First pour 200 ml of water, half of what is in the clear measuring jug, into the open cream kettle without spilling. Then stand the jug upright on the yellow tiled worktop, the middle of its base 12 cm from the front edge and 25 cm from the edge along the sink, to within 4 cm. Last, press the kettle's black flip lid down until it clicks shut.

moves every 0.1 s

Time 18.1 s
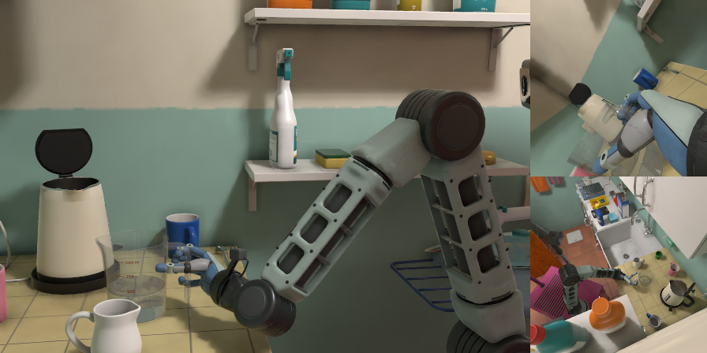C511 R456588492402485509509500600048t512489603i519550583m504551588r489548583l474546570e571526482

Ri499493493m500492492r501493493
Ri499494493m500493492r501494492
Ri499495492m500494492r501494492
Ri499495492m500495491r501495492
Ri500496492m500495491r501496492l499498498
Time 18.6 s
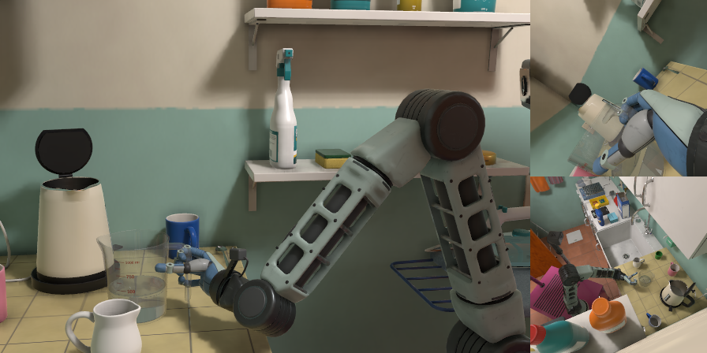C511 R456588492402485509509500600037t512489603i518540571m504539574r491536570l475545569e571526482

Ri501496492m500496491r501496492
Ri502497492m500497491r500497492
R501499500i501497492m500498491r500498492
R499498501i500498492m500498492r500499492
R498498502i498499492m500499492r500499492l499497499
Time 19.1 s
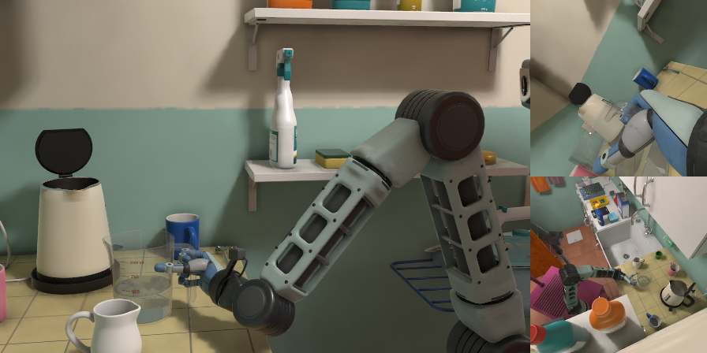C511 R455588492402485509509500600032t513490603i519535560m504534560r492532558l475545568e571526482

R497498503i498500493m500499494r500500492l499497498
R497497503501500500500i497500493r500500494l499497497
R496491502502500501500i497501493r500500494l499497498
R496484501504500502500i498501494r500501494l499497499
R496479500505501503500i500501495r500501493l499497499
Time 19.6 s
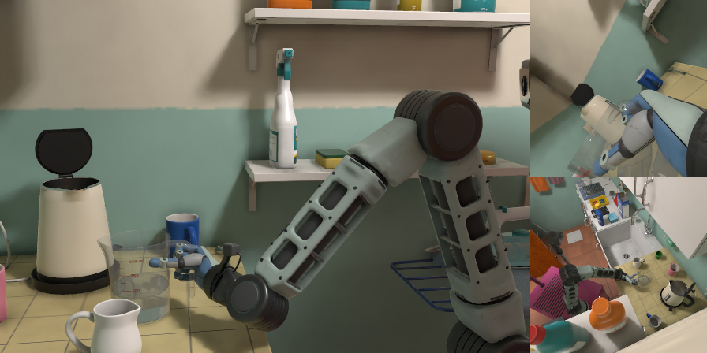C511 R453585494402484509509497600034t512487602i515534554m504533554r492531549l476544566e571526482

R496476501506501503500t502504501i502501495m501501499r500502495l499498499
R496473502505501502500t503507502i503502496l499498499
R499472506504502501500t505512503i503502497r500503499l499498499
R503470514503504499500
R506467522501505497500
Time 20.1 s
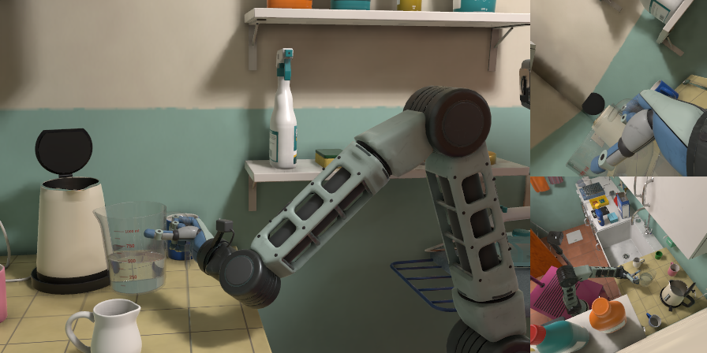C511 R451572497402483511513489598032t516490603i518535553m505534554r492532548l475544566e576524484

R507467527500505496500i499500500m499499500r500500501l501500500
R508467529499505496500t504506501i498500500r500499502
R509470530499506495500t505506501i497500500
R509472531499506494500t505504501i498500498m499499500
R508473532499506493500t506504501i499500496m500499499r499500499l501500499
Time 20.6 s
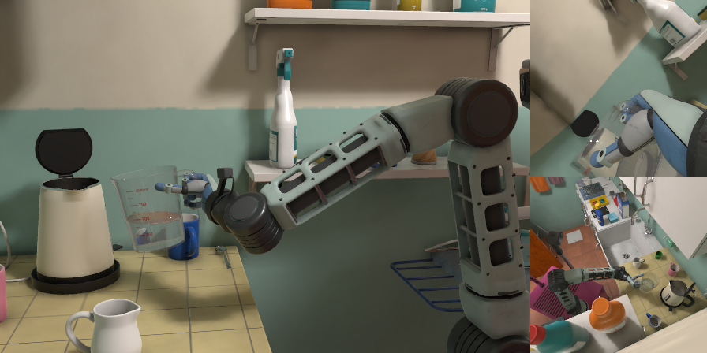C511 R455556514403493522522488597028t520494604i516535556m504533554r492531551l476544566e589521489

R505473531499506493500t506504501i501500494m501500499r499500497
R497476522499504492500
R487477513498502490500
R480478508497501488500
R477478505497500487500i502502498m500502499r501502499
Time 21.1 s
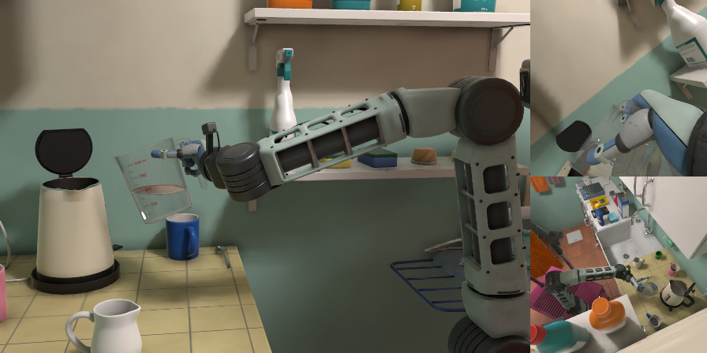C511 R451545525405512528526487596027t524494604i516534555m505533554r491531550l476544565e590521491

R476479504497500487500i502502497r502503499
R478480504497500488500i503502497m500503499r502504499
R480484504498499489500i502501496
R484488504498499490500i501501495r500503498
R490493502499500493500i499501494m499501498r499502497
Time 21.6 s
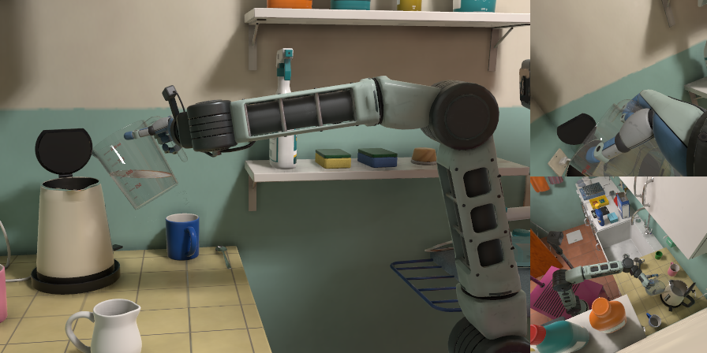C511 R438537528410535526522486596028t526495604i519535555m505535554r493533550l476544565e580523490

R495495500500500496500
hold
hold
R502498500500500500500
hold
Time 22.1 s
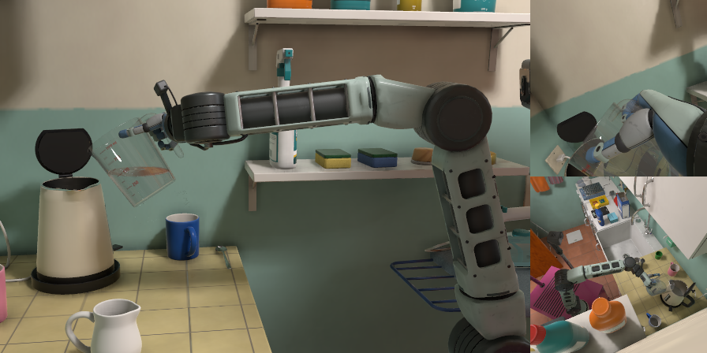C511 R437537528412539526522486596028t526494604i518535554m504535553r492532550l476544565e578523490

hold
R501497499499500499500
R499497500499499498500
R496497502498498495500
R494497503497498493500
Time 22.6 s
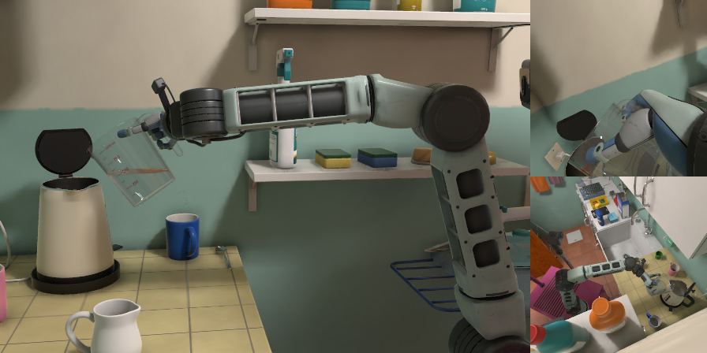C511 R436537529413543524520487597028t526494604i518535554m504535553r492533550l476544565e577523491

R494496503496497493500
R493496504496497492500
R493495505496497491500
R493496504496497491500
R493496504497497492500
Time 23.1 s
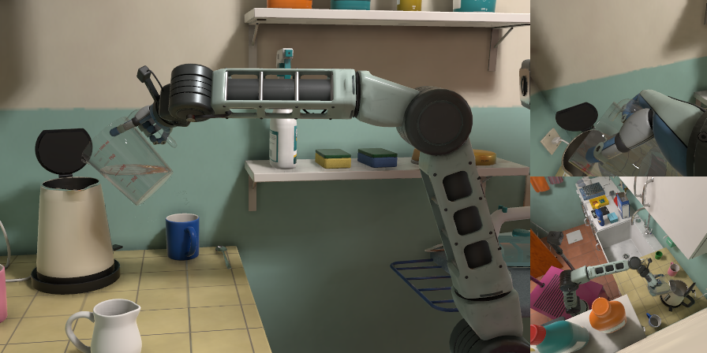C511 R431536531420558516513492599027t526495604i518535553m504535553r492533550l476544565e571525493

R492497503498497491500
R492497504499497491500e483506501
R493496503499497492500
R495496502500498493500
R498496502500499494500
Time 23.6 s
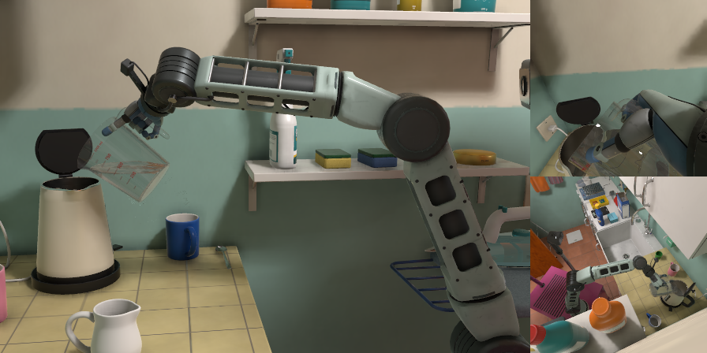C511 R427536533429569511507492599027t526495604i518535553m504535553r492533550l476544565e563528494

R498496500499499495500
R499495500499500496500
R499496500500500496500
R499496500500499496500
R499496500500500496500
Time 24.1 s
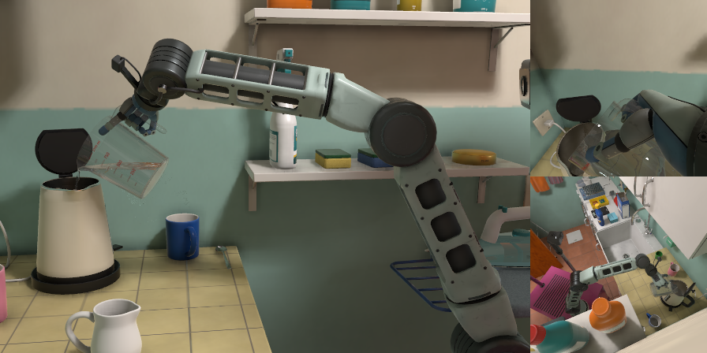C511 R425536533435575509505493600027t527495604i518535553m504535553r492533550l476544565e558530495

R499495500500500496500
R498496499500500495500
R499495500499500495500
R499496500499499496500
R499495500500499496500
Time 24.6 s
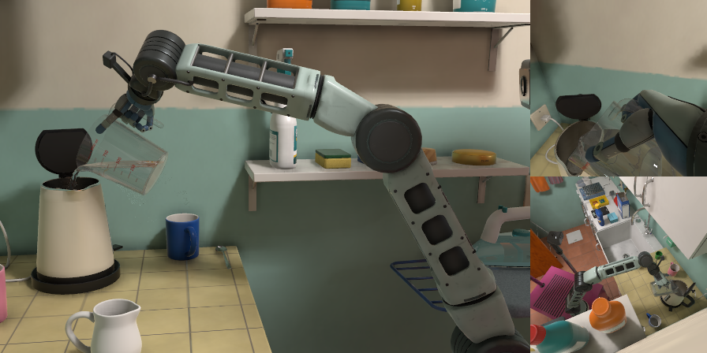C511 R424535533441580508504493600027t527495604i518535553m504535553r492533550l476544565e552533496

R499495500500500496500
R499495500500501496500
R499496500
R500496499500500498500
hold
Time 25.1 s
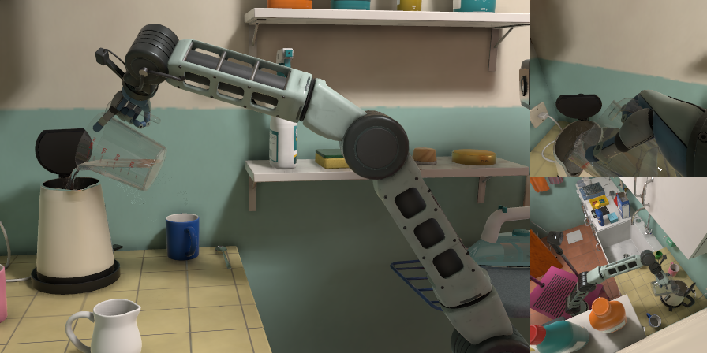C511 R423534534445583508504493600027t527495604i518535553m504535553r492533550l476544565e547536496

hold
hold
hold
R502498500500500500500
hold
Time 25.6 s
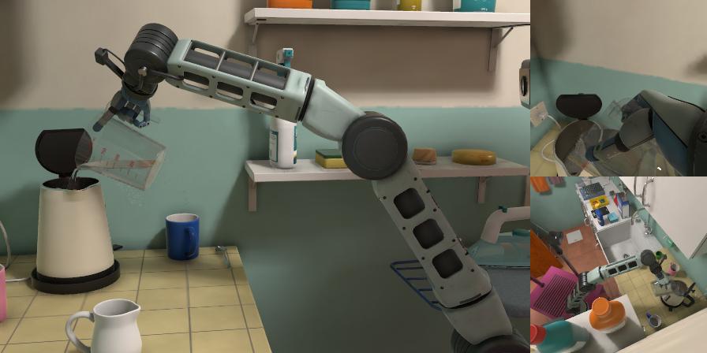C511 R423534533445583508504493600027t527495604i518535553m504535553r492533550l476544565e547536496

hold
hold
hold
hold
hold
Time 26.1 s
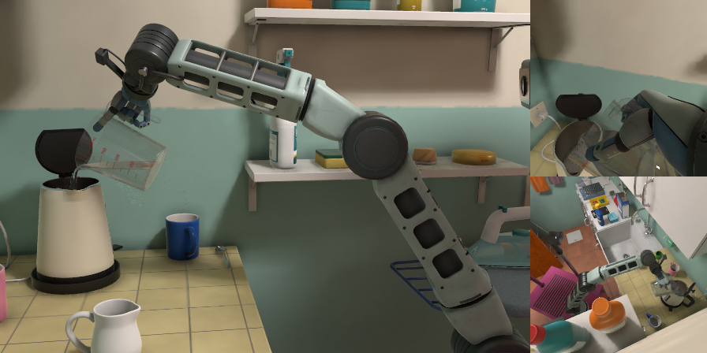C511 R423534534445583508504493600027t527495604i518535553m504535553r492533550l476544565e547536496

hold
hold
hold
Ri500501502m502497501r499498499l501499499
Rm502496502l502499498
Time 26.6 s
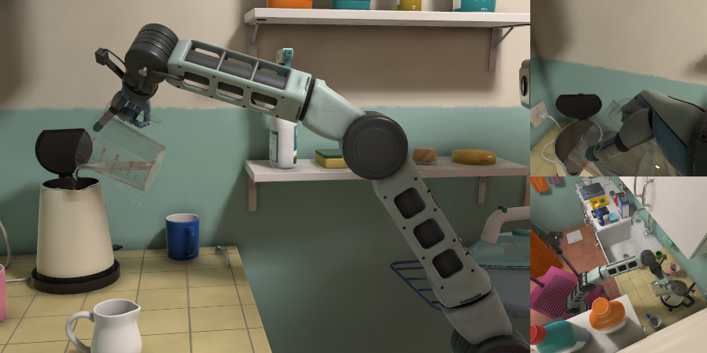C511 R423534534445583508504493600027t527495604i518535553m504535553r492532550l476544565e547536496

Ri499502503m503496502r499498499l502498497
R501497499500500499500i499502500r499499498
R500496499500500498500t498502500i499501498m500501499r500501497
R500497499500500498500i500500495m498502499r501502497
R501497500
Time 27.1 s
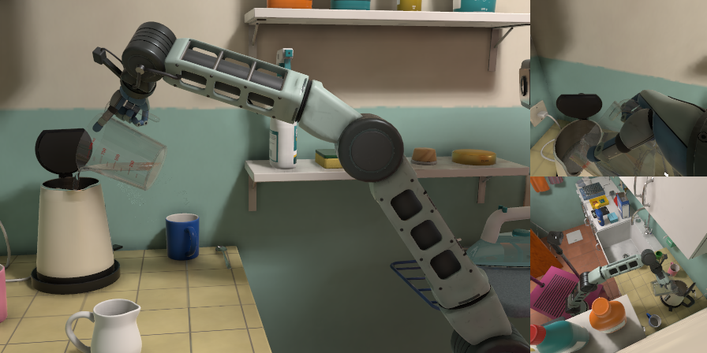C511 R422534533447584508504493600025t525496604i516536555m506532554r491531549l478542562e545538497

R501497500500500499500
Ri501499499m500501500r500501500
Ri502499499r500502500
Rt498502501i503499499r500503500
Rt498502501
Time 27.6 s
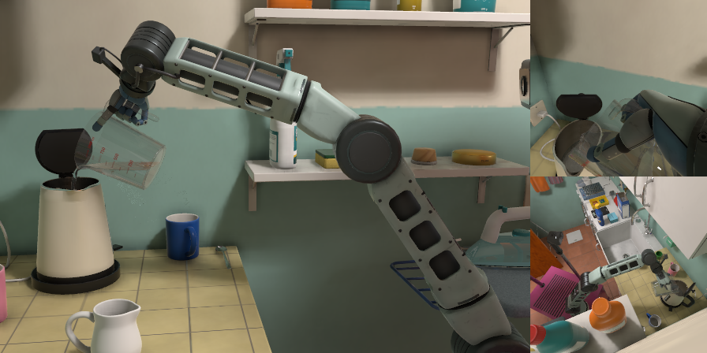C511 R422533534447584508504493600025t525496604i518535554m505534554r492532550l478542562e544538497

R502498499i501500498r500503498
Ri498501498m499500499r500502497
hold
R502498500
R503499500500500501500
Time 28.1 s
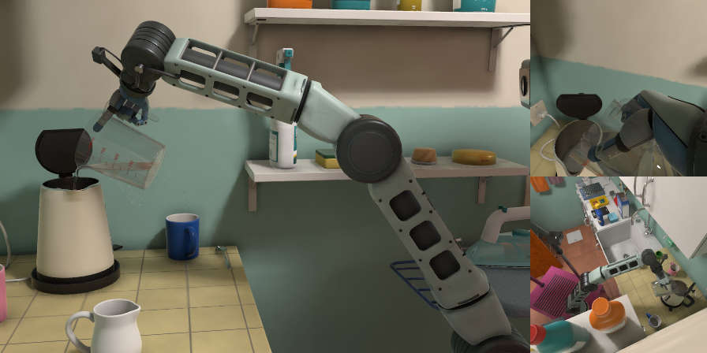C511 R422534534447584508504493600025t524496605i517535554m504534554r492532550l478542562e544538497

R504499499500500504500
R507500499501500507500
R509502499501501509500
R510503499501501510500
R511504498501500510500
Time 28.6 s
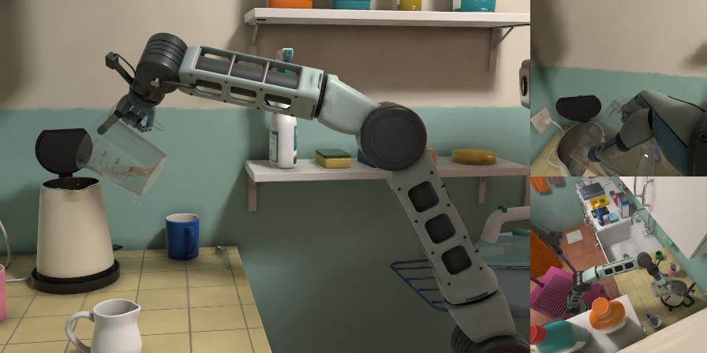C511 R424535533438578509506493600025t524496605i517535554m504534554r492532550l478542562e556531495

R512503497501501511500
R512502495501502512500
R514500494502503512500
R517500494502505513500
R521501491502505514500
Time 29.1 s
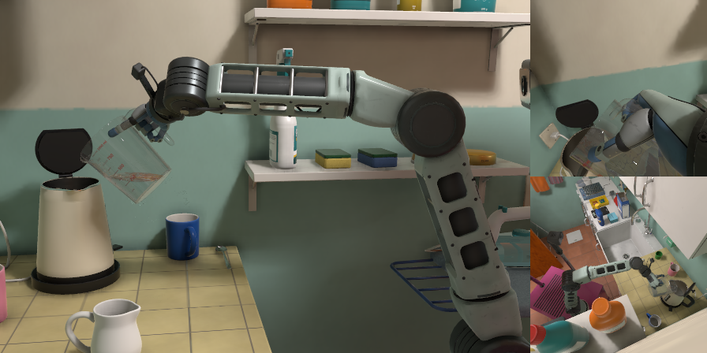C511 R431537531421559515513492599025t524496605i517535554m504534554r492532550l478542562e570525492

R524503490503505515500
R526506490503505516500
R528510490503505517500
R531515492504503517500
R533520491504501517500
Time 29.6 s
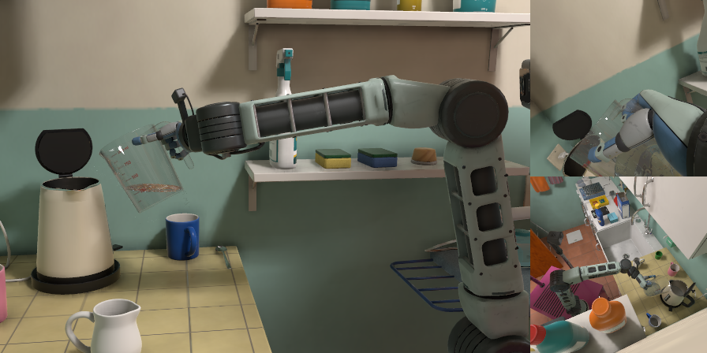C511 R445541526408531524523491597025t524496604i517535554m504534554r492532550l478542562e587521491

R533523488503500516500
R530524483503500514500
R527526477503501511500
R525527472502501510500
R525528469502500510500i500500499m501500500r500499499l501499499
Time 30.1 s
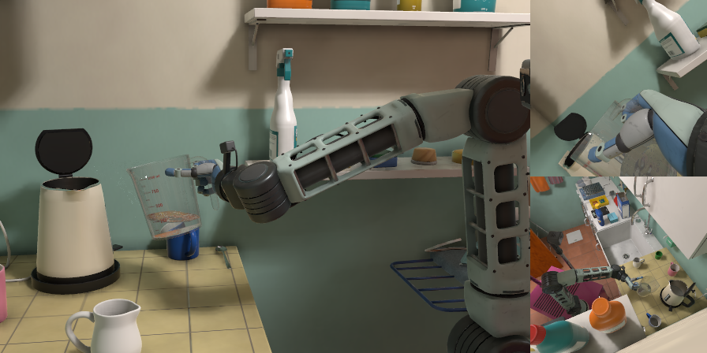C511 R460555516404506525525492597025t523496605i517535554m504534554r492532550l478542562e596520491

R525527470502500509500t499502500m502501500l501499497
R524527469502500509500r500498499
R524528469502501509500t499502501i500501498r500500498l501499498
R523528469502501509500t499502501i500502497m500501500
R520527475502500508500i500502496m499500500r500502498
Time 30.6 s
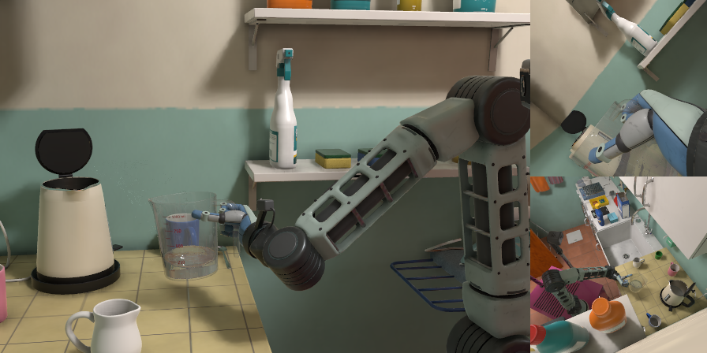C511 R474570499404489525526493596026t522496605i517535554m506534554r492531549l479541559e593520488

R513527483501500505500
R507527491501501503500
R503524497i500499499m499499499r500501500
R501520499r500502500
R500515500t499502500r501502500e487503492
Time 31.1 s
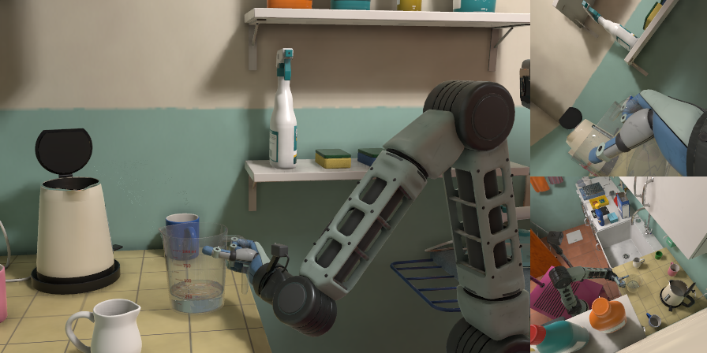C511 R478585495405484525527493596026t522496605i517535554m504534554r491531550l480541559e583522484

R501509500i501500498
R501505499t499502501i501501497m501501500r501502499
Rt498502501i501502497r500502498l501500499
hold
Ri499501500r499499499
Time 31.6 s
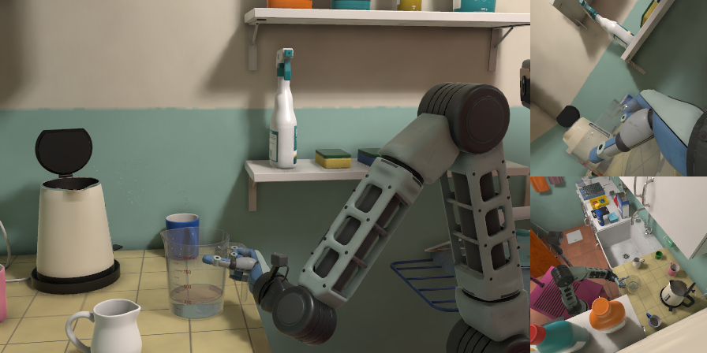C511 R478587495405484525527492596026t522496605i518535553m505534554r492532550l480541558e581523482

Ri498501501r498499498l501499498
Rt498502500r498499498l501499497
Rt515491495i500498503m500499506r500499506l498502505
Rt515486493i502497503m500501508r501500508
Rt516487492m500501508r502501508
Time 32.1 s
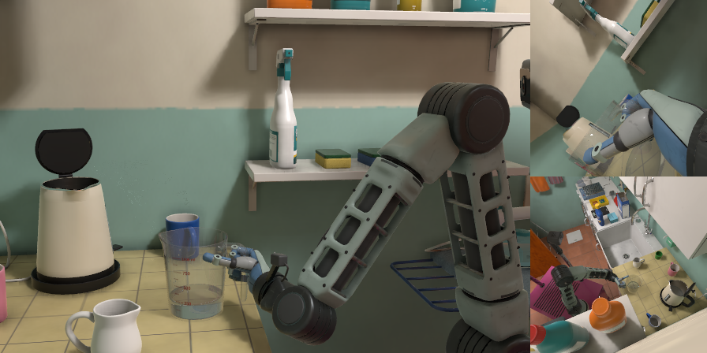C511 R478587495405484525527493596032t532489602i517534557m505534558r491530554l480541561e581523482

R501500500t516496494i502497502m500499505r501501508l498502505
Rt514502496i500497503m500497502r501499505l502497502
Rt514504497i499498503m500496502r500497503l503496501
R500499499t512502496i498498503m500497502r500497502l503496501
Rt511501495i499498503m500497503r500497502l502495500
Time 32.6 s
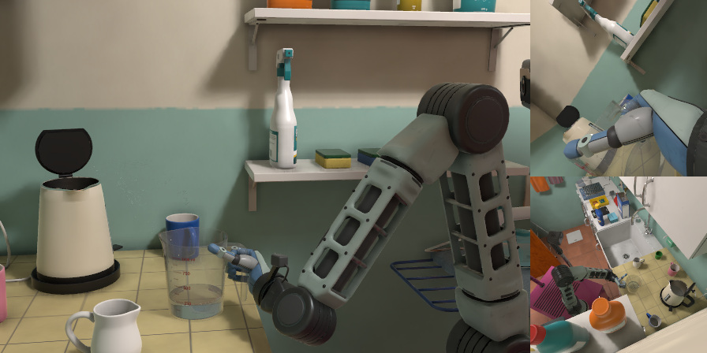C511 R478588495405484525527493596031t553486594i518530561m505531564r493528562l481539565e580523482

Rt513502493i499498503m500498504r500498503l502495500
Rt514503492i499498504m500498504r500498504l502495500
Rt513503492i499499504m499499504
Rt512503492i500499504m499499504l501498502
Rt512504490i500499504m499499504l501499503
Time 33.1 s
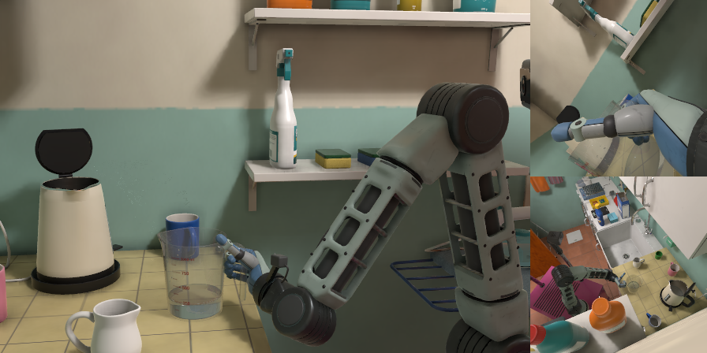C511 R478588495405484525527493596025t573490583i516527567m504528570r493526567l483533566e580523482

R501499500t512532493i502512507m500518508r498513506l494508501
R503499500t500564493i503532517m500549519r496534519l491523509
R506499499t475582491i502537518m501558516r496537520l491521509
R510499498499500501500t473560492i501527513m500539510r498527513l495515506
R512499499t478532493m499509503r500513504l499507502
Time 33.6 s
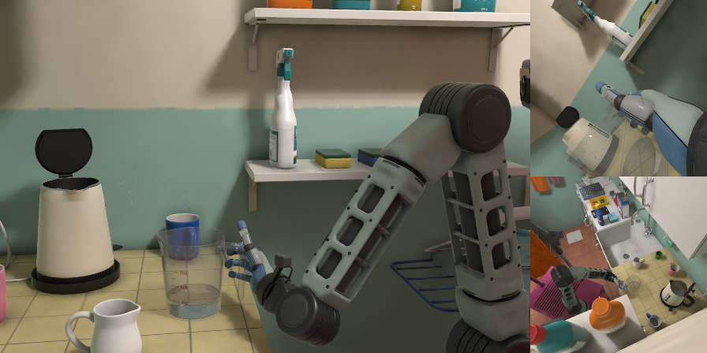C511 R480588494405483526527493596000t567567572i519562587m505581590r489561588l474554576e582523482

R511498501497502500500t488512496i501506501m499494503r500505501l499503500
R509496504496503500500t494506498m500492502l500502500
R508493506496503500500t495504499i500502500m500493501l500501500
R509486507496503498500
R511475507496501495500
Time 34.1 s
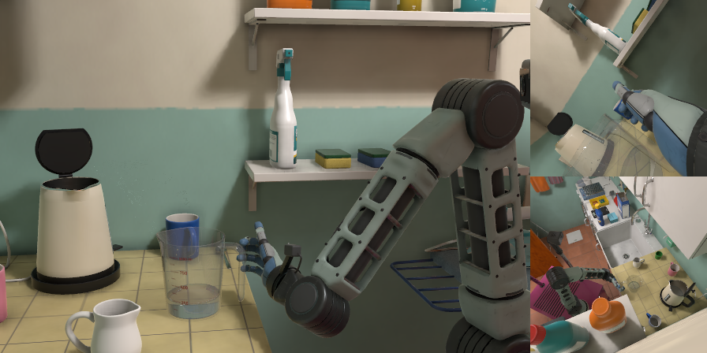C511 R485585497406486531531499595000t554580567i519567588m504572593r489566589l474558576e589521485

R511466507497500493500
R509461505498499495500
R504459502499499496500
R498460502501499496500
R490463504504499495500
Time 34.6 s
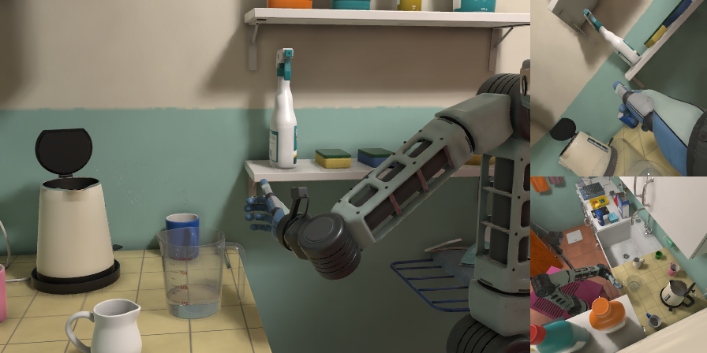C511 R488567499405496530530499595000t554580567i519567588m504571593r489566589l473558576e609519492

R479470507507497491500
R470477509509496487500
R467479511509496486500
R466479512510496485500
R466479510510495485500
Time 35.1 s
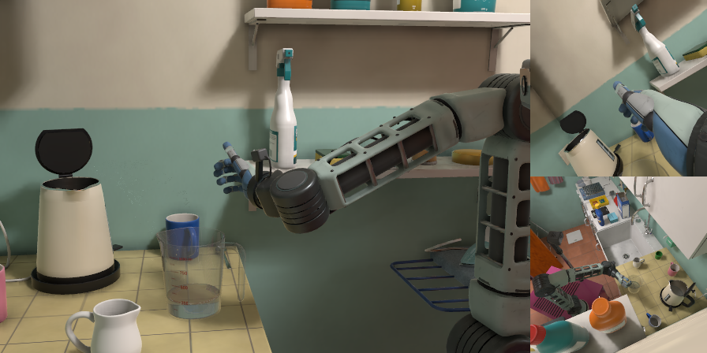C511 R471552505404515525521478595000t554580567i519567588m504571593r489566589l473558576e607519492

R465479511510495485500
R466479511510496485500
R467479510510496486500
R465478510511495485500
R465480511511495485500
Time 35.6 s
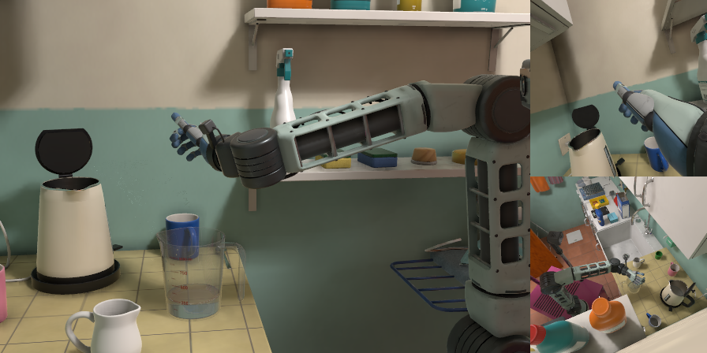C511 R452542511410538522504456590000t554580567i519567588m504571593r489566589l473558576e596520491

R466484511510496485500
R466489510510496485500
R465494510510496485500
R465498510510496485500
R466499510510495486500
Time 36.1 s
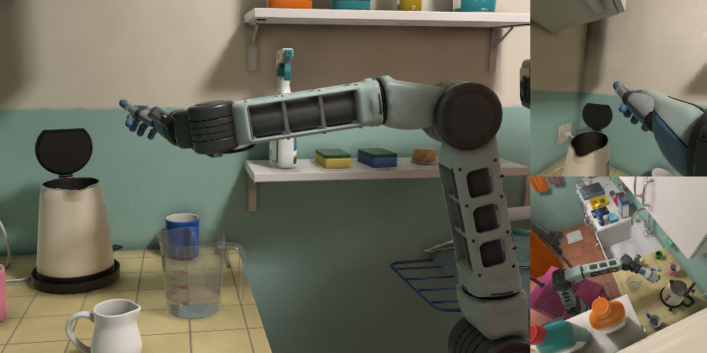C511 R432538517422558525482442579000t554580567i519567588m504571593r489566589l473558576e580523489

R466499510510495486500e466510497
R465499510510496485500
R465499509510496485500
R466499510510496486500
R466499509511495486500
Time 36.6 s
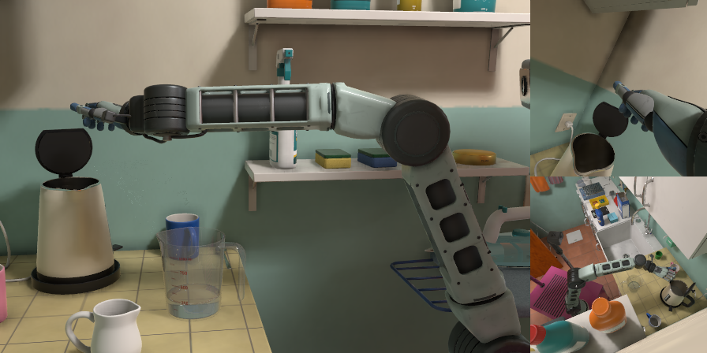C511 R413538523439573531458437565000t554580567i519567588m504571593r489566589l473558576e559530490

R466499509510495485500
R471499509509497487500
R481499506506498492500
R491499502503498496500
hold
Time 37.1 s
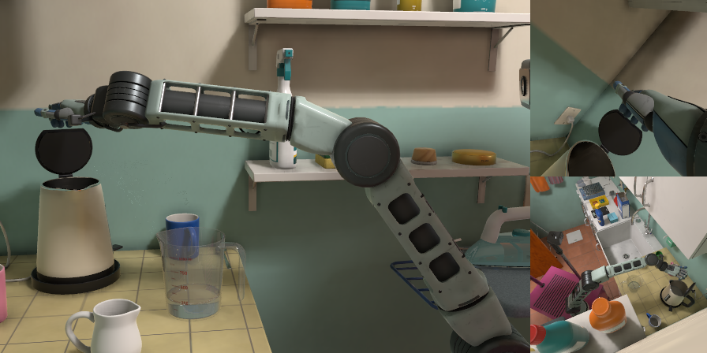C511 R400539527452579538442439554000t554580567i519567588m504571593r489566589l473558576e542539494

R501498500
hold
hold
R498497506
R493496514
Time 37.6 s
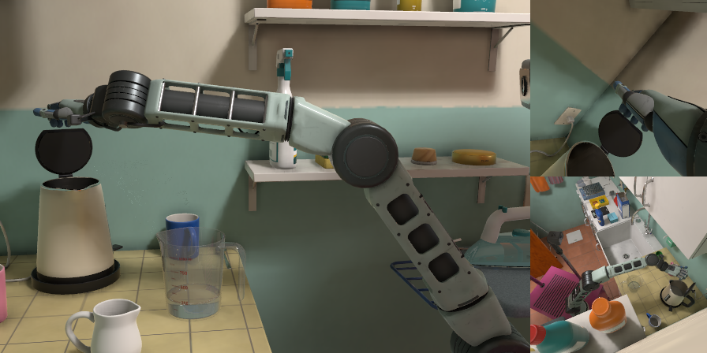C511 R399539528452579538442439554000t554580567i519567588m504571593r489566589l473558576e541540495

R487495526
R482492533
R481493537
R482497535
R486506528
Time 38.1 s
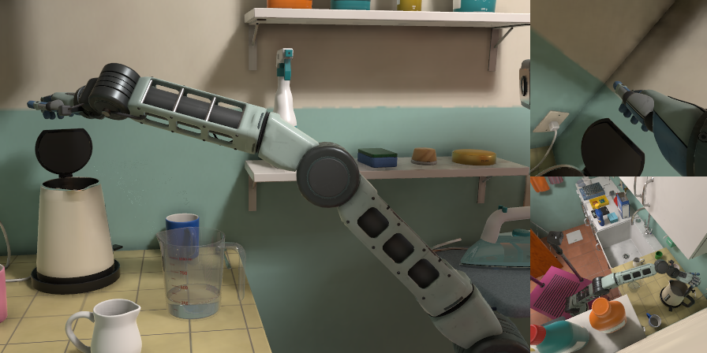C511 R390537545452579538442439554000t554580567i519567588m504571593r489566589l473558576e526553505

R491515518
R498518505
R504518494e514484489
R511511483e520479482
R516506474e522478481
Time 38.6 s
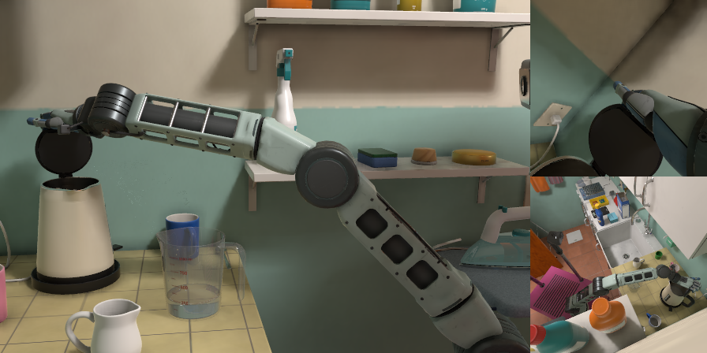C511 R389546546452579538442439554000t554580567i519567588m504571593r489567589l473558576e530550503

R517505472
R516508473501501499500r500497500
R516513474
R515517475r500497500
R513519478r500499501
